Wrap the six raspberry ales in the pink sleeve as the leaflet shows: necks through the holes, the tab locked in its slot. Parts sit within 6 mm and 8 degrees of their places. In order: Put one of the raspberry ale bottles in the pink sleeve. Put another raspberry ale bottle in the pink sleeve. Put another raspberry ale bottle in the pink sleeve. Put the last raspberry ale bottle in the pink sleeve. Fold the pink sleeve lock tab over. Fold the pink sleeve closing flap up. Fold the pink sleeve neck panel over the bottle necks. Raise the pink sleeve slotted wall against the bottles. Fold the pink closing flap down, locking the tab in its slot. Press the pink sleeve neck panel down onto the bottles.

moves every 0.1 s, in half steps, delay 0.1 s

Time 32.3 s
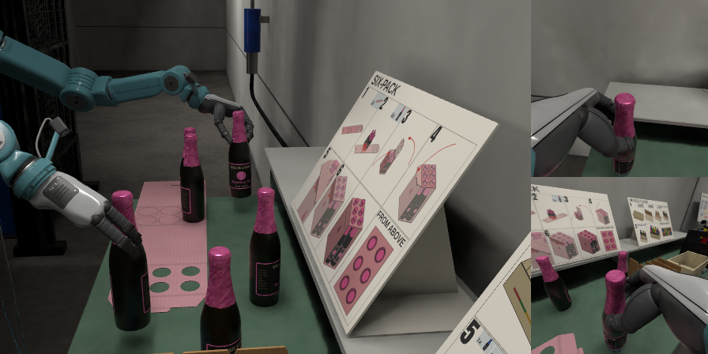C519 R447586434546578543569500427034t514522624i521570625m504573625e343564400 L483584575535574442415500448034t514478624i521430625m504427626e374562608

R493488590499496499500 L433442557500494500500e455506566
R493490599500496500500 L426446556500494500500e450504566
R495492600500496500500 L417454550499490501500e443506564
R495494600500496500500 L409464541499486501500
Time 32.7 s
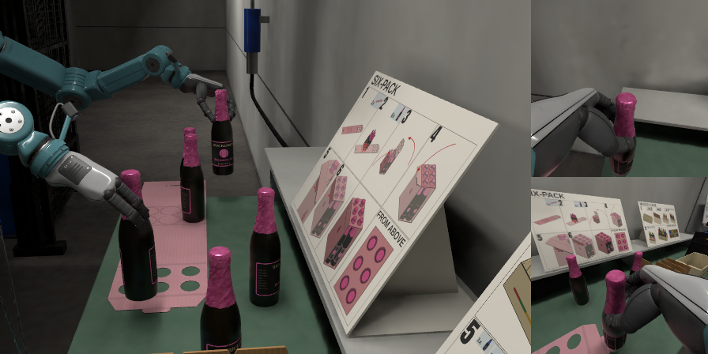C519 R446584452545578544570500429034t514522624i521570625m504573625e350571408 L470573587539574444417501444034t515478624i521430625m504427626e365564621

R495492600500496500500 L401478527500484500500
R493492599501494499500e545526563 L398492510500480500500
R493492588t506529491e539518557 L403510489499480501500
R495494569501496501500e532514550 L411526469499482501500
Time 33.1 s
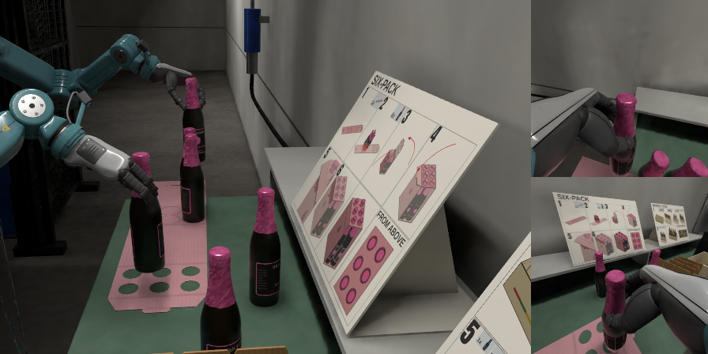C519 R445583474544578546573499431034t514522624i521570625m504573625e361578421 L449568593546573450425501434034t515478624i521430625m504427626e351567632

R497494545e521508536 L423542450500484500500
R497496525500498500500e511504520 L434552438500486500500
Re504502507 L447556434499488501500
R499498501 L460554439499488501500
